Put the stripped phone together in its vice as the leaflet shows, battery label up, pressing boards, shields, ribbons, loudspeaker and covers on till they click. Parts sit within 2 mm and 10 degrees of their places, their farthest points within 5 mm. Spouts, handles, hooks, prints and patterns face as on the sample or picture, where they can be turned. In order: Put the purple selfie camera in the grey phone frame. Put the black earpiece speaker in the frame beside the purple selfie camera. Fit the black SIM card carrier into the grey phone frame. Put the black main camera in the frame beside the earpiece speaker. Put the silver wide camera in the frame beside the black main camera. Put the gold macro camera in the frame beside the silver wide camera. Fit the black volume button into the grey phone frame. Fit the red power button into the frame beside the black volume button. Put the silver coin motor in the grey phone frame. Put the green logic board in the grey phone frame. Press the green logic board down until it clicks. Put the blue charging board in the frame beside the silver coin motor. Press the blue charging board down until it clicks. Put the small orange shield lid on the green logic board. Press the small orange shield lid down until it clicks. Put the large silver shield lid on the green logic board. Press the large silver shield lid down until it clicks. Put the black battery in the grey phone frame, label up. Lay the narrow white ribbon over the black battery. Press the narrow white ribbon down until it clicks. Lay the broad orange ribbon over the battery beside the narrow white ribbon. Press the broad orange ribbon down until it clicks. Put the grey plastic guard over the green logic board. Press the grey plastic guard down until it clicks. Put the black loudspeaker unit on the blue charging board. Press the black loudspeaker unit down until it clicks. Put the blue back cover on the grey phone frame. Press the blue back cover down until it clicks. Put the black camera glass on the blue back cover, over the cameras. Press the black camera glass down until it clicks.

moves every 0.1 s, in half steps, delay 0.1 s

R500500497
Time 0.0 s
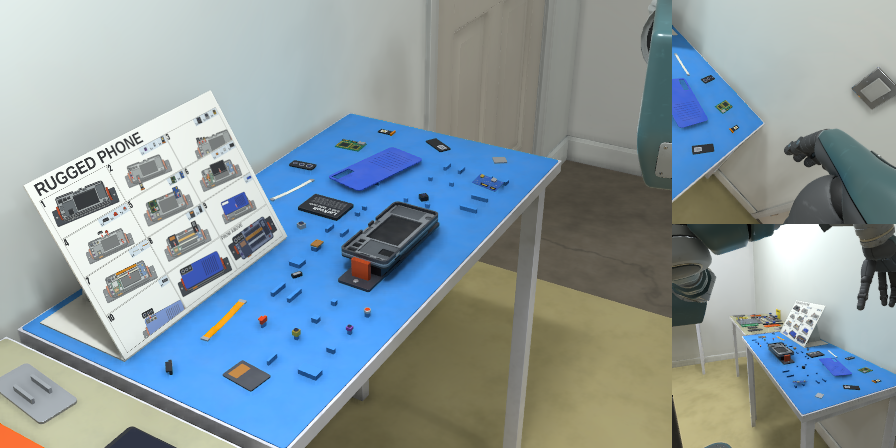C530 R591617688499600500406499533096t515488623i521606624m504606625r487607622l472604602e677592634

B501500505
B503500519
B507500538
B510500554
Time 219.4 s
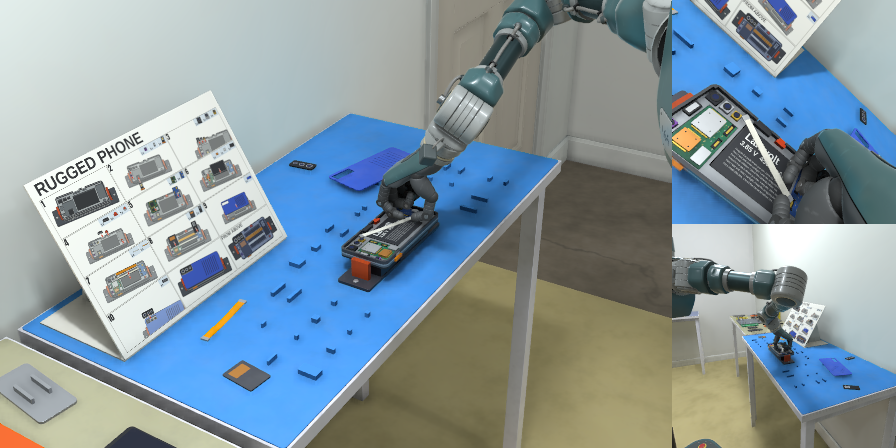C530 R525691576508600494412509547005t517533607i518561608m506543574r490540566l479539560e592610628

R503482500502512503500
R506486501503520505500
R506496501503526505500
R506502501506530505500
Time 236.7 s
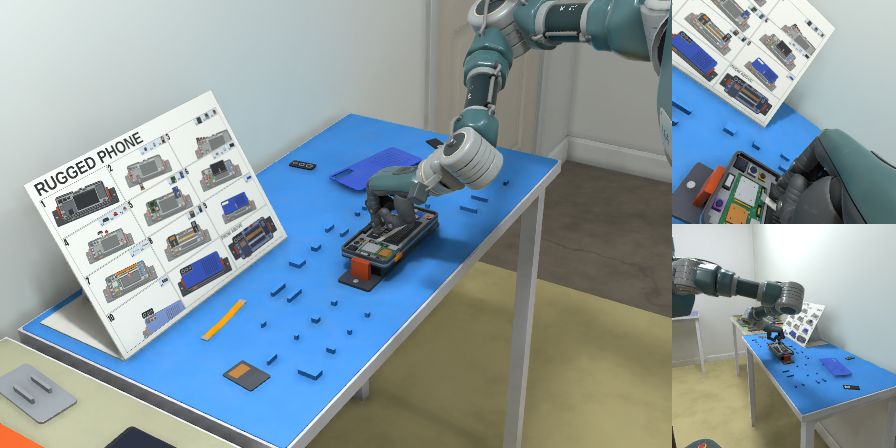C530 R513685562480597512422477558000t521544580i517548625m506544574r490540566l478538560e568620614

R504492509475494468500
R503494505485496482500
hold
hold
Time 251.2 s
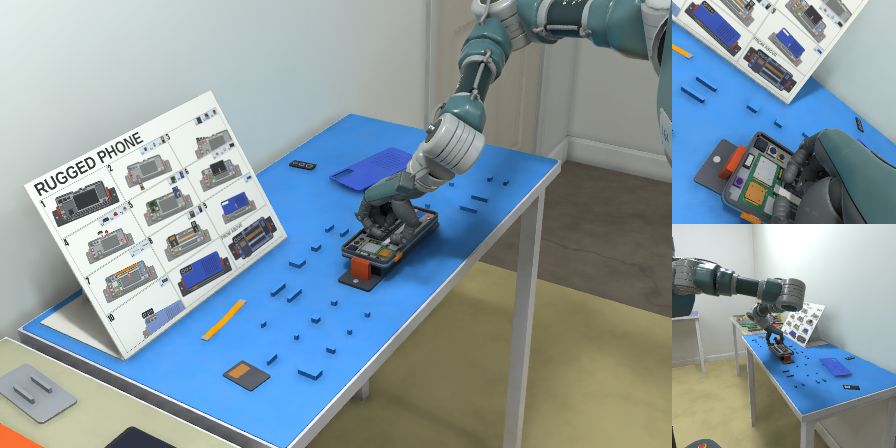C530 R516689558497600500419498559006t517531607i518561607m506544574r490541566l479539559e570617616

R541476544519500523500
R538478540516500523500t500501500
R525486524510500515500
hold
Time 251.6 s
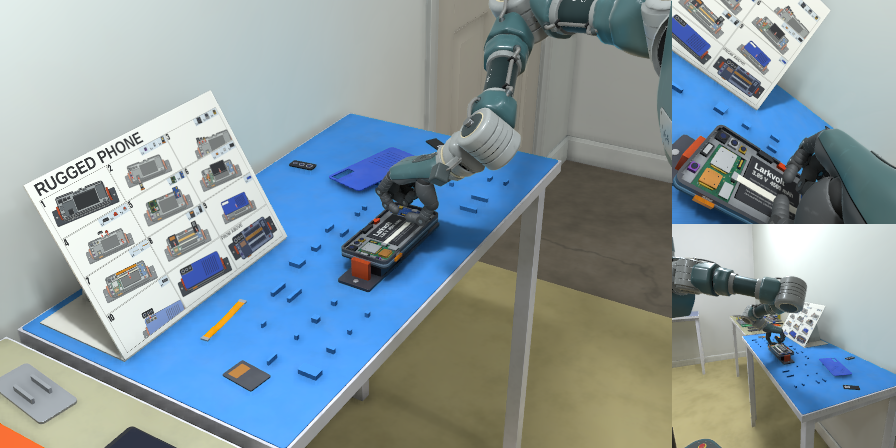C530 R523683567481598511421478558005t518532607i518561607m506544574r490541566l479539559e578616622

hold
hold
Ri500500501
Rt512505502i499506505m500499504r500499501
Rt534521499i498531512m498509530r499500517l500498505
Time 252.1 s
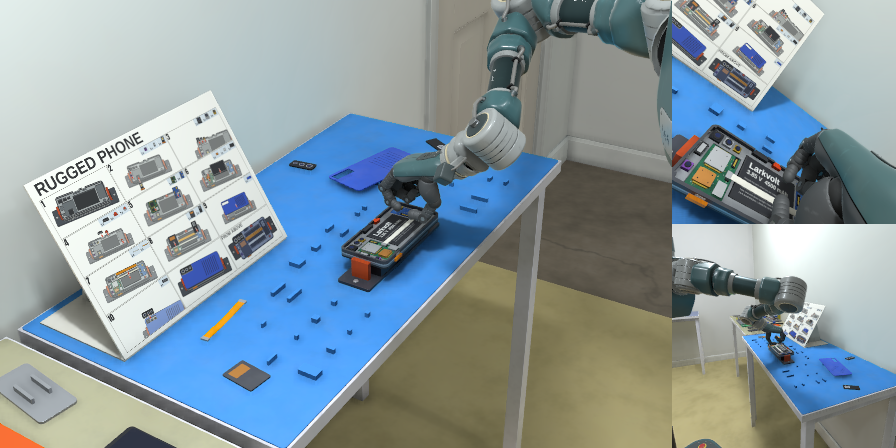C530 R523683568480597512422477558005t518533607i518562608m506544574r490541566l479539559e579616622

Rt544538489i502563501m497552551r496527548l496506528
Rt533550475i506565488m498596530r493579545l488540544
Rt507551468i508545479m500593497r493597513l476573524
Rt493535475i507519486r496573482l483571498
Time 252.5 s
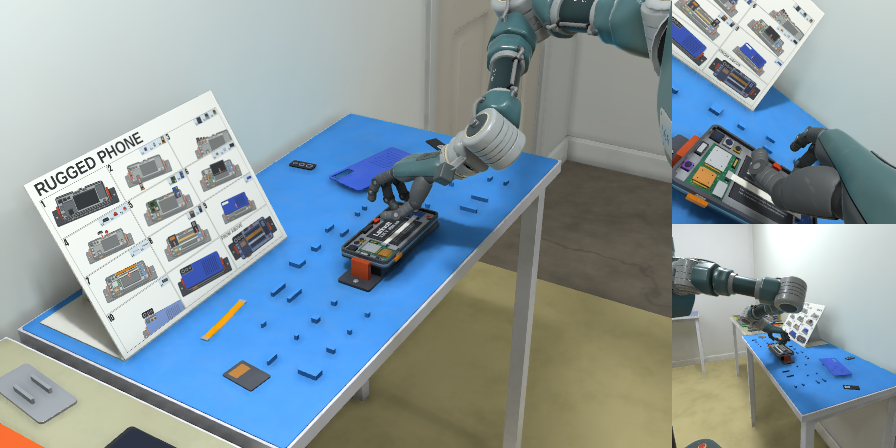C530 R523683568480597512421477558026t565568598i519622613m503595627r486570617l475547591e579616622

Rt489516489i504504496r500521489l494536489
Rt494501501i499492508m501500500r501503498l500510493
Rt496486510i492463525m499462518r501480511l501495503
Rt489472513i491430526m500414505r504431509l508462512
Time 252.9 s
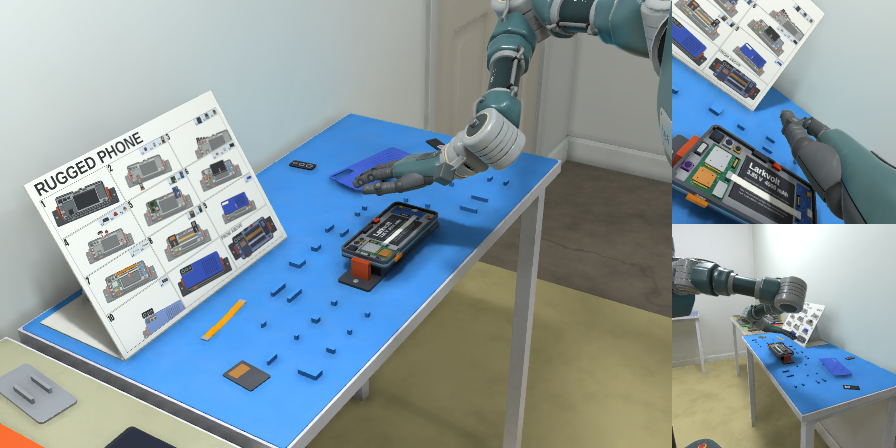C530 R523683568480597512421477558026t558602575i525638603m504648608r483636606l458615593e579616622

Rt478460507i495425514m502408469r506408475l517430493
Rt469456496i499447500m503442452r506432450l516437467
Rt478470495i501474496m502481467r503475455l505465461
Rt489486496i500491498l505493474
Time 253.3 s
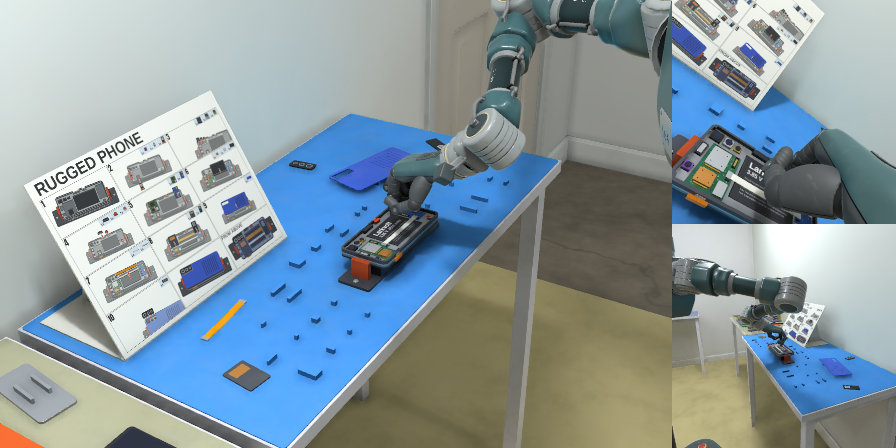C530 R523683568480597512421477558000t535561586i517558627m506547589r489543587l472546587e579616622

Rt496496498m500499494r500500494l503500490
R502504499t498498499l501500495
R500514500t498498499i500498499l501500498
R499524498
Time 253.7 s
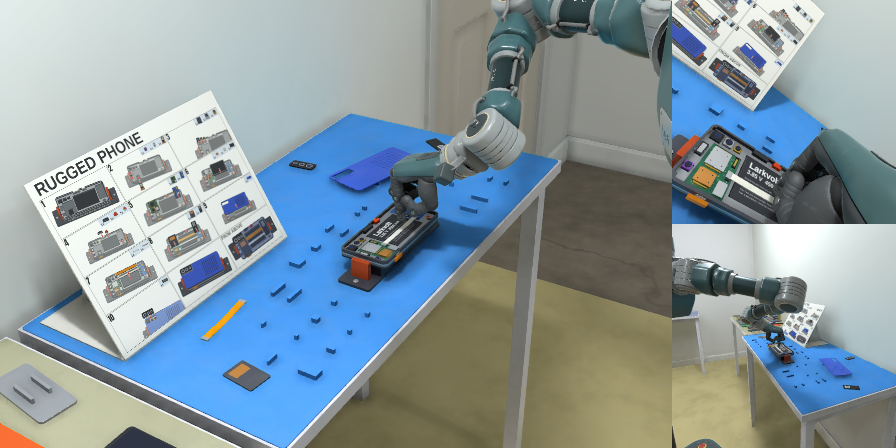C530 R523683568480597512421477558000t523545581i517550625m506543575r490540566l477539560e579616622

R499526498t499499499
R502522499
R502522499i500502501e494504495
R503528498t499501500i500501500
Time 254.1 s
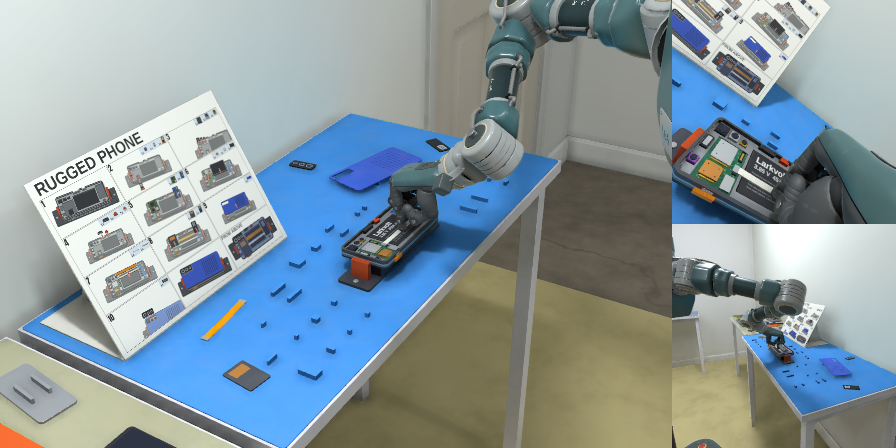C530 R522688568480597512422477558000t522543580i518545624m506543574r490540566l478539560e579618621

R504532499i500502501
R504536499
hold
R503538500i499503501
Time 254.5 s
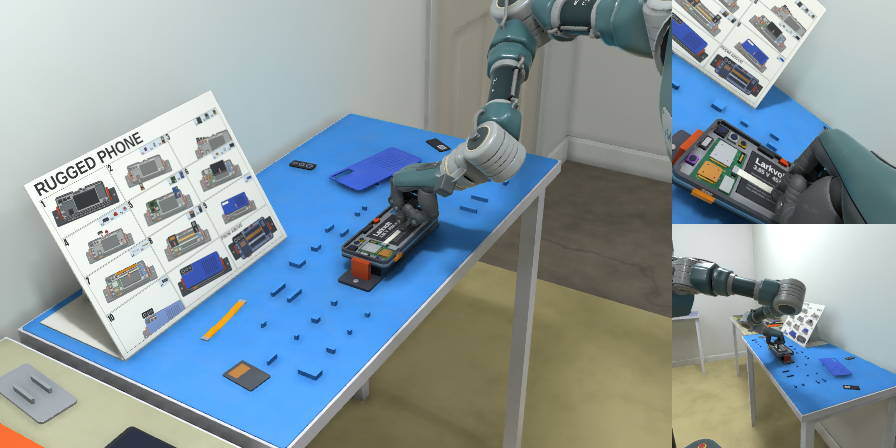C530 R522688568478597512422475558000t521544580i518545624m506543574r490540566l478539560e578618621

hold
R504534499i499504501
R503518498
R502498499i499504501
R500482500
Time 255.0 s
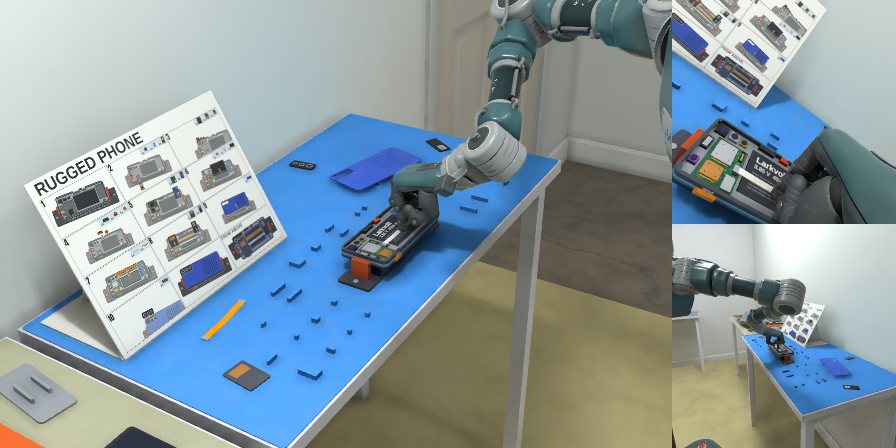C530 R523688568479597512422476558000t521544580i517546624m506543574r490540566l478539560e579618621

R500472500
R502478499i500501500
hold
hold
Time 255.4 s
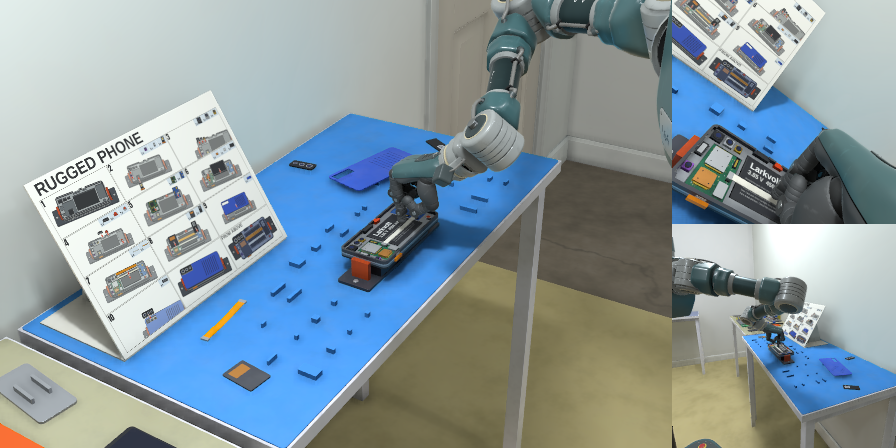C530 R523684568480597512421477558000t521544580i517546624m506543574r490540566l478539560e579617622

Ri500501500
Ri499502501
Rt500501507i498511503
Rt498492528i497530505
Rt496468542i497543503
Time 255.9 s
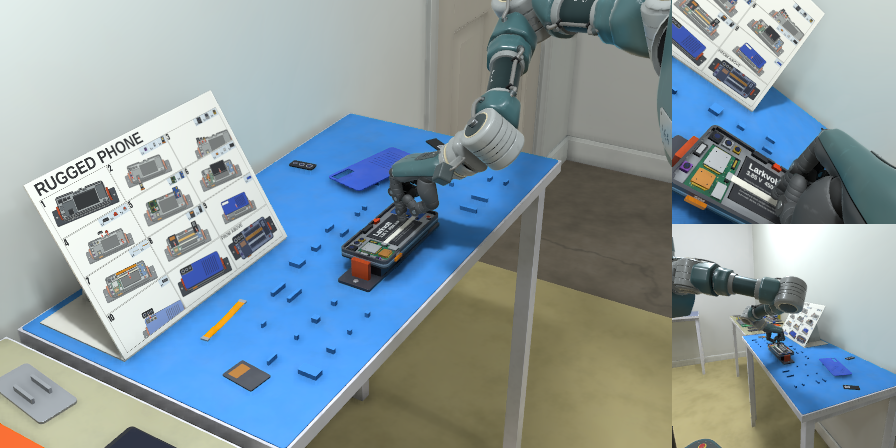C530 R523683568480597512421477558000t521544582i517548625m506543574r490540566l478539560e579616622

Rt495451533i499548497l501500500
Rt496454514i500534495
Rt499474501
Rt500489498
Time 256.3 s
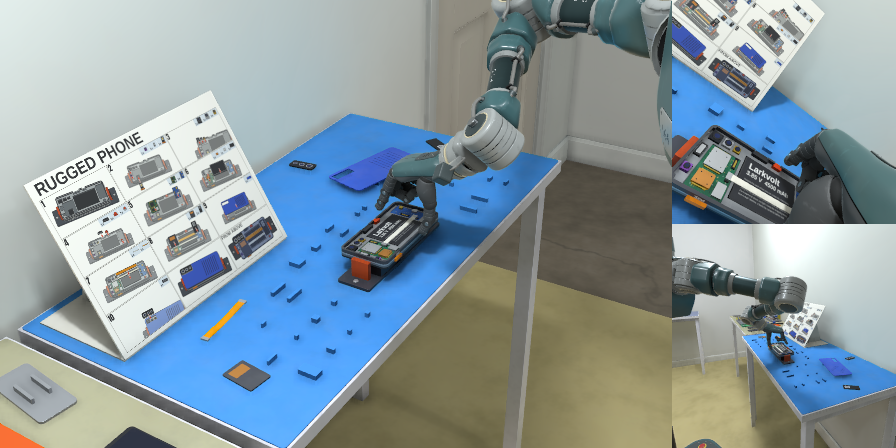C530 R523683568480597512421477558057t515499625i515598626m506543574r490540566l478539560e579616622

hold
R499498496t499504501i500497501
R485482489t500511501i500491502e484486494
R465468478500498497500t500511501i500488501
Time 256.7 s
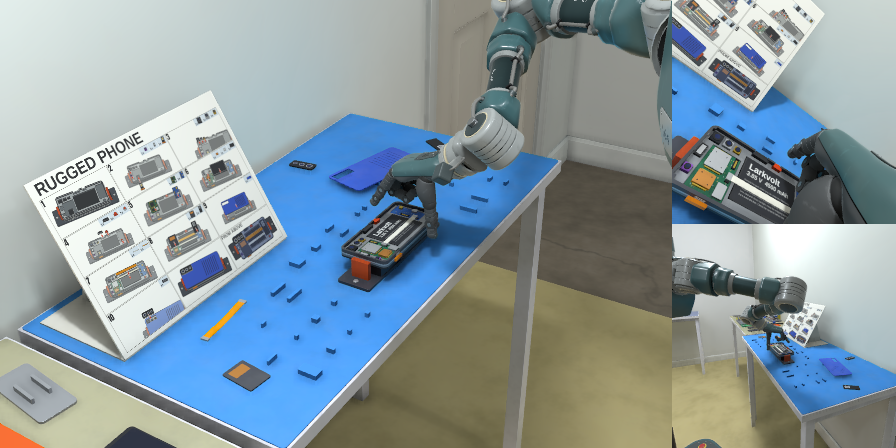C530 R522683568480597512421477558067t515491624i515603625m506543574r490540566l479539560e579616622

R440472467498498494500t500510499i500488498
R420488456495496493500t500509494i500490492
R409498451495494493500t500511487i501489485
R408498450497494495500t500511484i501489485e437496452
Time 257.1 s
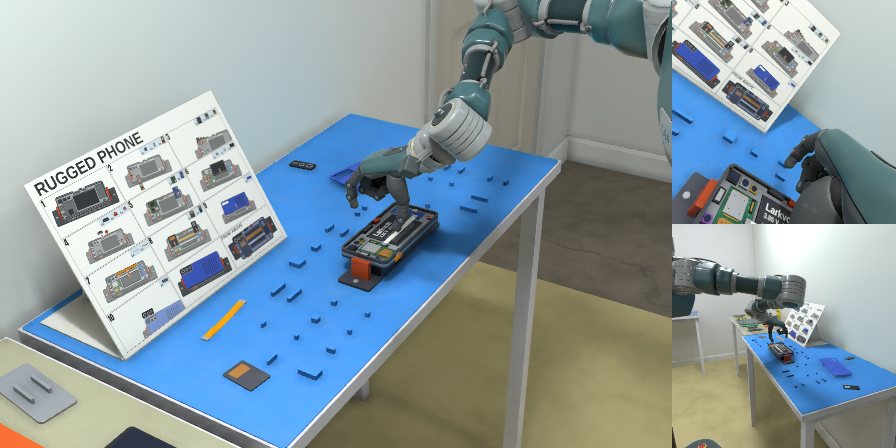C530 R508678560484598509419482556043t515507621i515585620m506543574r490540566l479539560e570614617

R409498451497496495500t501509488i502490491e440496449
R409500451495496493500t501511494i501490497e443494447
R409500451495494493500t501510498i501490500
R408500450495494496500t501511499i501492500
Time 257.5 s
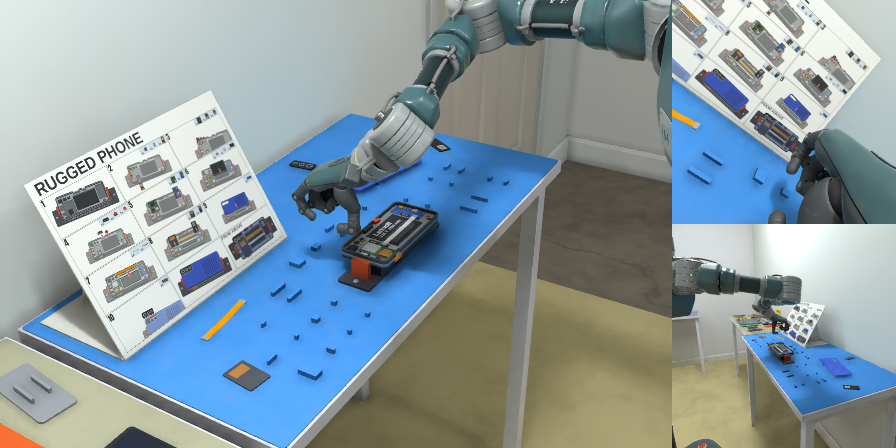C530 R489678550489599506416488554022t516520607i517571608m506543574r490540566l479539560e557614606

R408500450495494496500i501494500
R412502452497494495500t501505500
R416514454497494495500t500499500i500499499e458506430
R421534458497496495500t500500498i501493497m500500499r500500499l500500499e463512426
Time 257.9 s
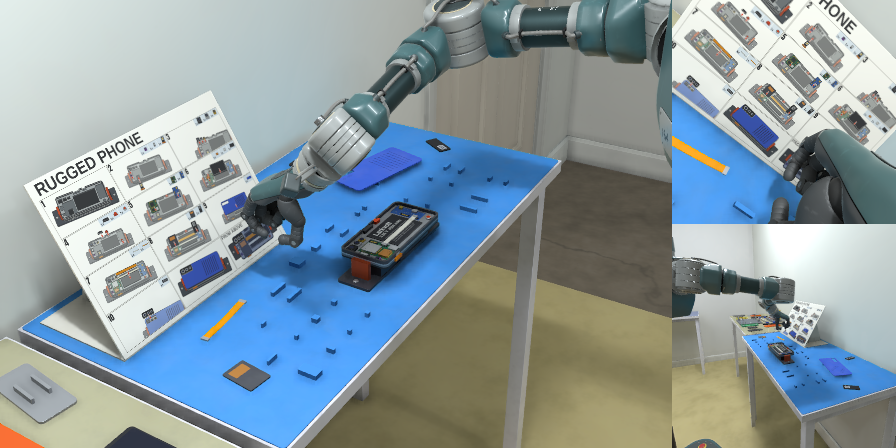C530 R469678540493600503414493550009t517530607i518564608m506543574r490540566l479539560e547615593

R444562469t500498500i500499500m500501500r500501500l501500500e473528434
R470586482t500501500i500499500
R487586492t501508498i501495498m500500498r500500498l500501499
R492570496t500502500i500501500m500500501r500499500l500501500
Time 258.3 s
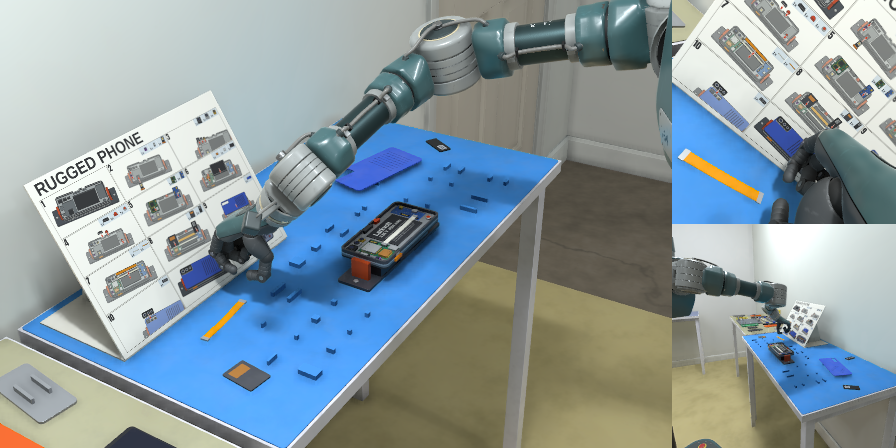C530 R459692534496600501413496549009t517529606i518562607m506544574r490541566l479539559e541620579

R498540497m500500501r500500501l500500501
hold
hold
hold
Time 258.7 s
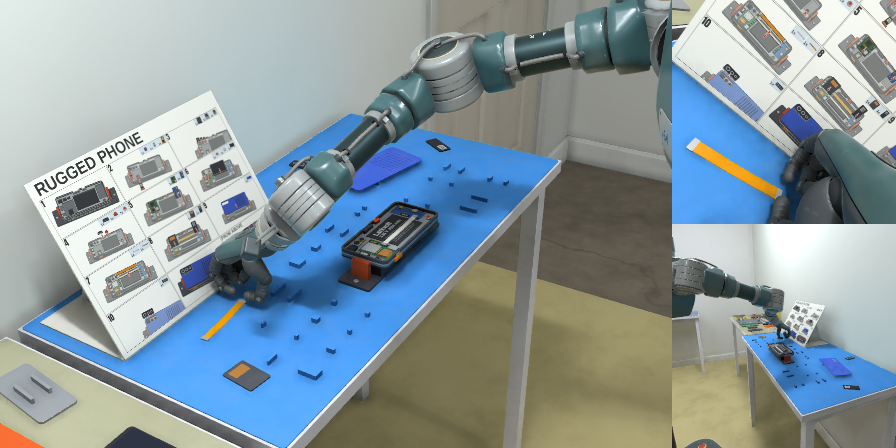C530 R458699534495600501413495549007t517531606i518563607m506544574r490540566l479539560e541626575

hold
hold
R500500500
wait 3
R503504498500498500500
R503510498
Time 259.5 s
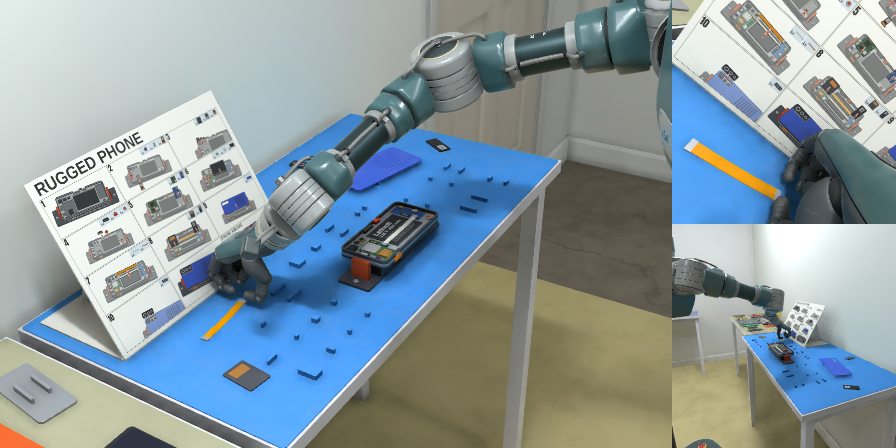C530 R458699534495600501413495549007t517531606i518563607m506544574r490540566l479539560e541626575

R503514500
R502514499
R503510498
hold
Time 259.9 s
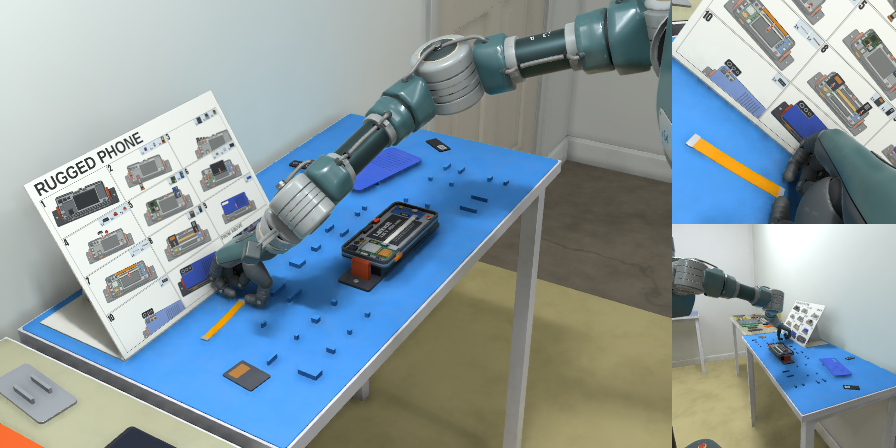C530 R458701534495600501413495548007t517531606i518563607m506544574r490540566l479539560e541627575

hold
hold
Rt500505500i500496500
hold
Ri500496500
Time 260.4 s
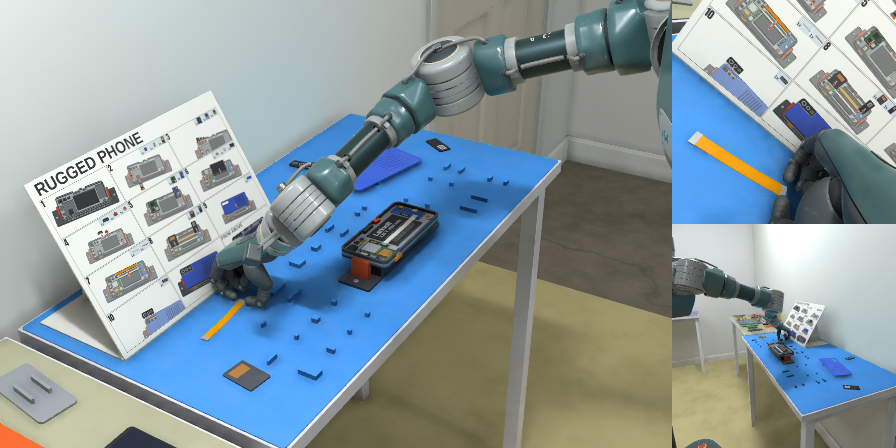C530 R458701534495600501413495548004t517533606i518561607m506544574r490540566l479539560e541627575

Ri500496500
Rt500499500i500500501
Rt500499499i500498499m500500499r500500499l500500499
Rm500500497r500500497l500500497
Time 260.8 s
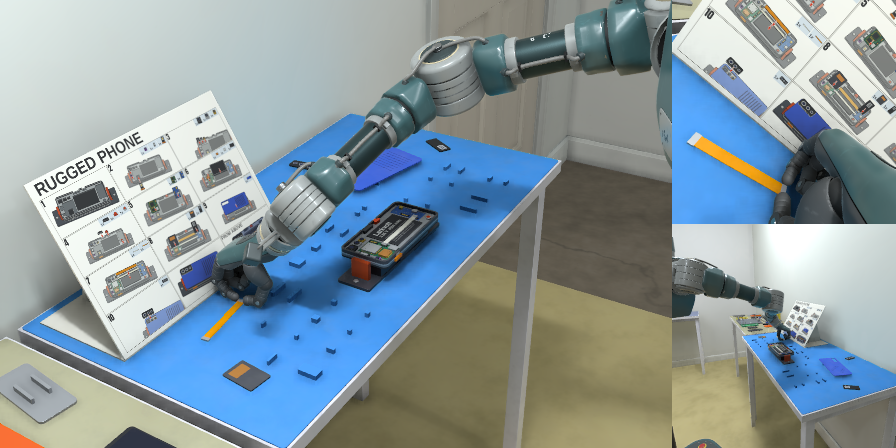C530 R458701534495600501413495548002t517535606i518559608m506544574r490540566l479539560e541627575

Rt501502499i501497498m500500497
Rm500500497r500500497l501500497
Rm500500497r500500497
Rt500502499i500498499m500500497l500501498
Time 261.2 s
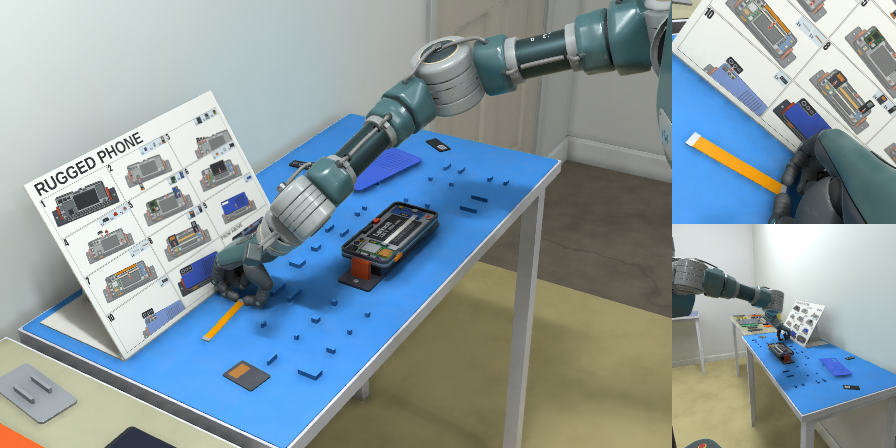C530 R458701534495600501413495548002t518534606i519558607m506544570r490540563l479539557e541627575

R502490499r500501498
R500470500l500501499
R502446503e495464518
R509426506
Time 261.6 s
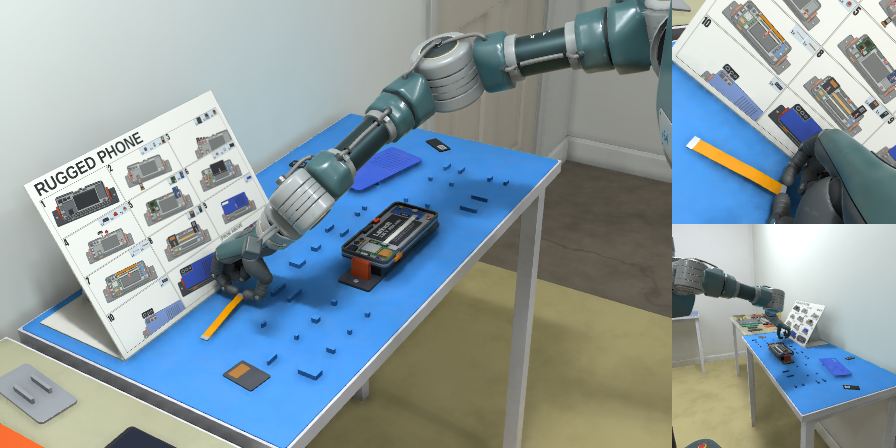C530 R458697534495600501413495548002t518534606i518558607m506544568r490541560l479540555e541626576

R523426515498500501500
R546444531494502502500
R564468545494504502500
R573488551494504502500
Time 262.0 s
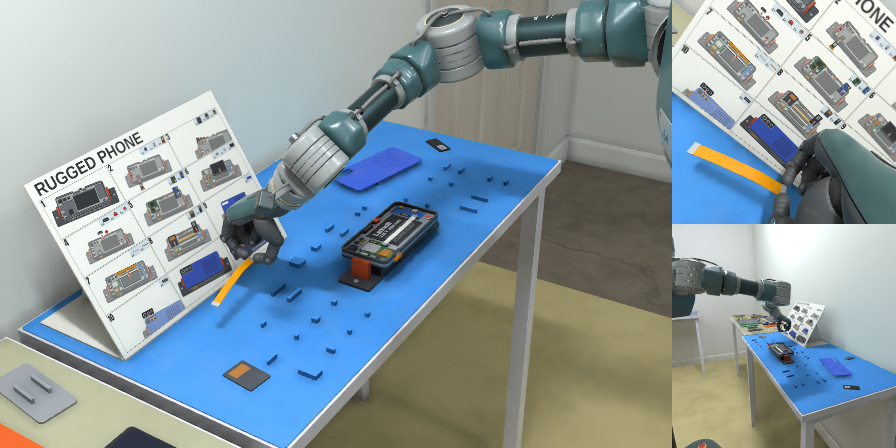C530 R465684539494600499413495549002t518534606i518558607m506544568r490541560l479540555e543618586

R576500552492504503500e553494578
R577504553492504503500e559494576
R577504553492504503500e558490569
R576504552494506502500e564494567
